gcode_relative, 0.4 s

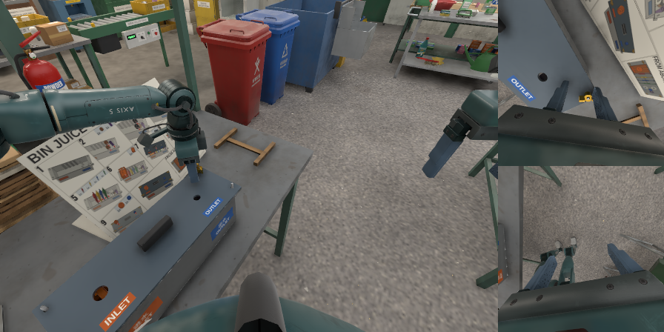R 379 -328 318, 0 -1 -100, 0 -100 1, 96. L 537 165 138, -1 0 -100, 96 29 0, 46. Base. Camera 111 3 571, 72 2 -69, 3 -100 0

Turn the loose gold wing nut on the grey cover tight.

T2 G91 G1 X16.9 Y-7.4 Z-6.6 A0.1 B0.3 C0.2 S24.6
